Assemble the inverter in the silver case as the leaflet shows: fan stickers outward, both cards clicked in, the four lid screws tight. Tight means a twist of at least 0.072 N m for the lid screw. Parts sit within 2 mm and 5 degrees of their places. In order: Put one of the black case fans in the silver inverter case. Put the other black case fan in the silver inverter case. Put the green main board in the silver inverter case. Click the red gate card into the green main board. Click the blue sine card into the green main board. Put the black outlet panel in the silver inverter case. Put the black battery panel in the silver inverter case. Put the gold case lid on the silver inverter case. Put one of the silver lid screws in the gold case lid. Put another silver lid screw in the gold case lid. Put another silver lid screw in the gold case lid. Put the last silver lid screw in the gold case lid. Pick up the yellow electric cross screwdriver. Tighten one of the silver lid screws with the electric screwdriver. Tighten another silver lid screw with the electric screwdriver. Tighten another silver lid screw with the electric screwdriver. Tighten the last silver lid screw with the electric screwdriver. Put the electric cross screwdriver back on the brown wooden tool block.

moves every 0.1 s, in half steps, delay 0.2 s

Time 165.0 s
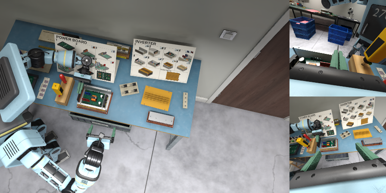C570 R463842330510557582599500488110e424871250 L414903400479529407403501522002e350870445

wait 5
L500502500
hold
hold
hold
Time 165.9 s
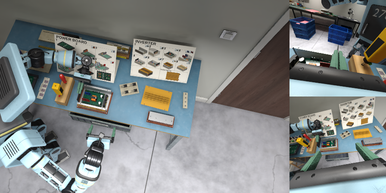C570 R463842330510557581599500488110e424871250 L414903399479529407403501522002e350870445

L496502501498500502500
L494504501
L496502501498498502500
L498500500
hold
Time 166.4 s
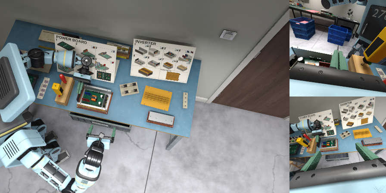C570 R463842330510557581599500488110e424871250 L413903399479528406402500522002e350871446

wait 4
L500506500
L500514500
L500530500
L500546502
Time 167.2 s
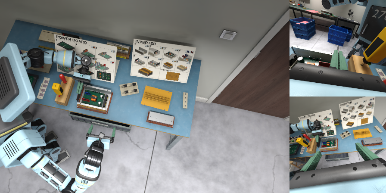C570 R463842330510557581599500488110e424871250 L413905399479528406402500521002e350872445

L502552502
L502550502e522510452
L503542504e522506450
L501530504e518506461
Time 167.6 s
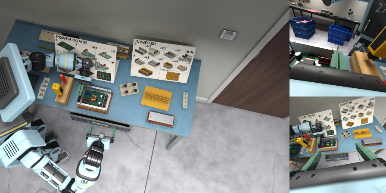C570 R463843330510557581599500488110e424871250 L413914399479527406402500522002e353875438

L501528504e510510474
L500520502e505510481
Le504512485
hold
